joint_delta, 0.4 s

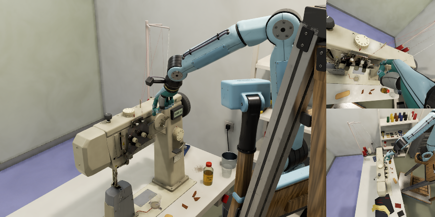R joints -9 3 33 119 -30 40 62, 581 220 467, -18 1 -98, 98 0 -18, 0, tips 33 78 94, 29 110 121, 5 40 64, -10 37 59, -22 37 55. Torso joints 736. Camera -500 757 1054, 82 -40 -41, -44 -90 0

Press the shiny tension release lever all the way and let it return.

R499504500500494497506500t500500500i499499501m500500501r500500500l500500500
